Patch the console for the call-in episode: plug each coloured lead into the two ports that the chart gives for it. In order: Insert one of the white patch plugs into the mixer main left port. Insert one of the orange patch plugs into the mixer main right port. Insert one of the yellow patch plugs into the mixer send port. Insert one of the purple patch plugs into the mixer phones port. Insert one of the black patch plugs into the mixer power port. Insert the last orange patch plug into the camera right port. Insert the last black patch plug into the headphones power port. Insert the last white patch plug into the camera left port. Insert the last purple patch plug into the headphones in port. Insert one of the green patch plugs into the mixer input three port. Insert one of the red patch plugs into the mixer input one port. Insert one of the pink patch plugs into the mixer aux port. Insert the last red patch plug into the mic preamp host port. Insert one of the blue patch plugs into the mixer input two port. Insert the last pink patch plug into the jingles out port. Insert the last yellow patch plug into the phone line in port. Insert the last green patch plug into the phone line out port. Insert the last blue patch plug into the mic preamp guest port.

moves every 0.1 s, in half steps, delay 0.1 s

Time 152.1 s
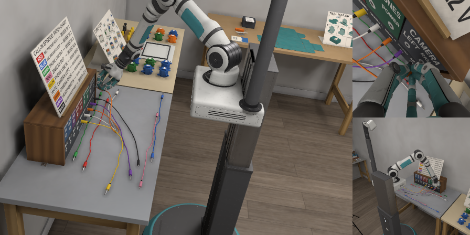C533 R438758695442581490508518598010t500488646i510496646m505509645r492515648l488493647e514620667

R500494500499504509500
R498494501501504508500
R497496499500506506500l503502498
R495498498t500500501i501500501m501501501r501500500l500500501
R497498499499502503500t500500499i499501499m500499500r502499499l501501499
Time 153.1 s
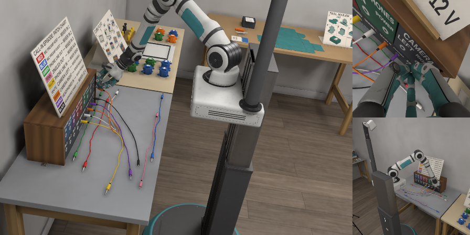C533 R436757695436576492511520597006t500489646i510496646m506509646r493510646l489496646e514620668

R504494499500504504500t500491500i508498500m505507500r496506500l493497500
R506494498498508507500t500486501i514496501m509512501r492512501l486496501
R507494497499510509500t500486501i514496501m509513501r492512501l486496501
R509494495500512513500m507509501
R509494495499512513500
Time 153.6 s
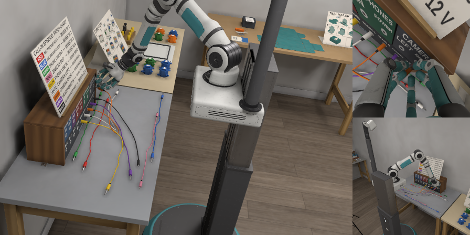C533 R437756695432573495516521596032t500475647i523493646m514519646r486520647l477493647e515619668

R509496495499514515500i502499500
R509498497500516517500
R511500494501516515500
R511500494501514515500
R509498497502510512500
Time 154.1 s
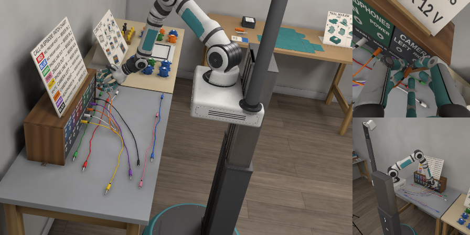C533 R439755694423564504525524594039t500473647i526492646m516522647r484522647l474492647e515620668

R507500497501508508500
R504498499
R502498499501502502500
hold
hold
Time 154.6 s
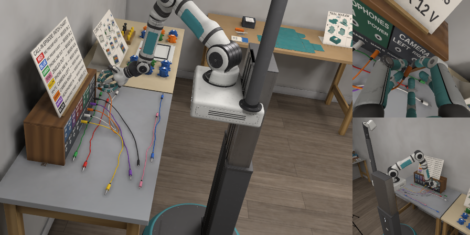C533 R439755694420559510529525592039t500473647i526492646m516522647r484522647l474492647e514621668

R506504498500502506500
R507512497501506515500
R508516499502508516500
R506514500503508514500
R506512498502506512500
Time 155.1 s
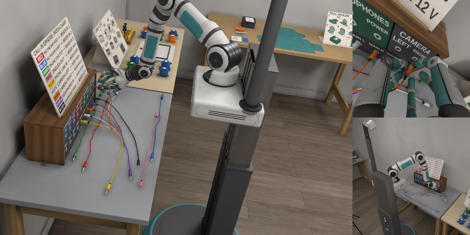C533 R440757694416552513531527591039t500473647i526492646m516522647r484522647l474492647e512626670

R506508498501504508500
R504504499501502504500
R502500499
hold
hold
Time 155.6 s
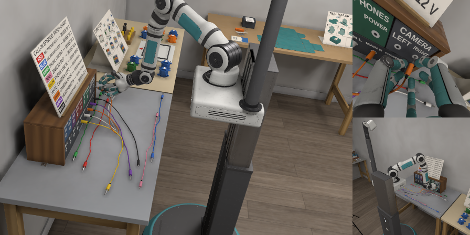C533 R441759694413547516532527591039t500473647i526492646m516522647r484522647l474492647e511630671

Rt500502500i499500500m499499500r501498500l502501500
R504500499t500505500i495501500m497496500r503495500l506502500
R506502498t500508500i492503500m495493500r505492500l509503500
R506504498t500510500i490504500m493491500r507490500l511503500
Rt500511500i489504500m493490500r507490499l511503499
R504502500t500505500i495502500m497495500r504495499l506502499
R504502500t500505500i494502500m497495500r501499499l501501499
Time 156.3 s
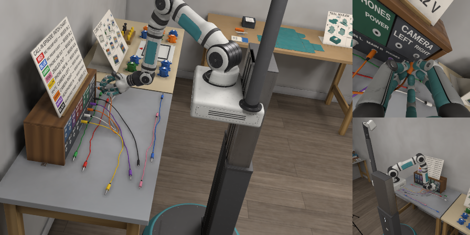C533 R442760694413547516532527591015t500485647i515495647m509513647r491513648l485494648e511631671

R502502499t500502499i496501498m497497498r503494497l506503497
R504502499t500505497i493502495m495494495r505491495l509504495
R504502499t500505497i492502495m495493495r506490495l511505495
hold
R502500499m496495497l508505496
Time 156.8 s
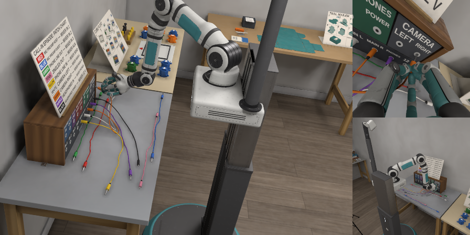C533 R442761694413547516532527591007t500489645i510496645m507508645r494511646l489494646e511632671

Ri495502497
hold
hold
R502494499499500496500
R502492499498498490500
R501488502499496485500
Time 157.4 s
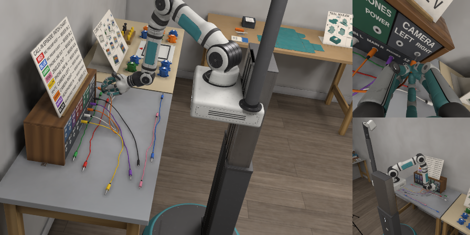C533 R442761694415550515532527591006t500489645i510496645m506508645r494511646l489494646e511630671

R499486503497496482500
R497482503496496478500
R497482503495494476500
R497486503497494480500
R495488504498496484500
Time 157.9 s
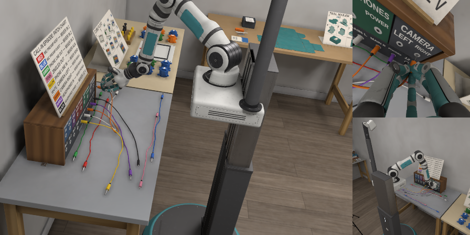C533 R441758694425565510533524592006t500489645i510496645m506508645r494511646l489494646e514621667

R493490503498498488500
R492492501499498492500
R494496500
R494496500
R496498500500500500500
